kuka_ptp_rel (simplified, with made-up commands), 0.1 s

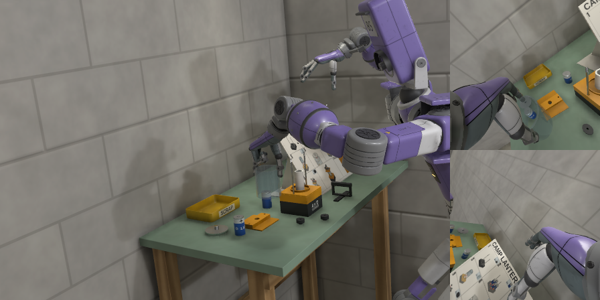R joints 112 117 -30 128 -72 73 -158, 321 -382 391, 34 0 -94, 94 0 34, 96, tips 15 -12 123, 21 106 124, 4 106 125, -13 107 122. L joints 119 41 -74 104 76 -72 29, 552 65 199, 0 -1 -100, -82 58 0, 48, tips 15 -4 125, 15 -90 128, 6 -45 63, -10 -43 56. Torso joints 388. Base. Camera 593 1596 643, 5 -97 -23, -99 -3 -11

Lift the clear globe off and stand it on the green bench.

R: PTP_REL {A1 0.10, A2 0.10, A3 -0.36, A4 0.15, A5 -0.08, A6 -0.19, A7 -0.03}
L: PTP_REL {A1 -1.08, A2 1.56, A3 -1.61, A4 -1.60, A5 0.27, A6 2.93, A7 -2.85}
L: GRIP(33.6)
SET_torso({t1 1.1})
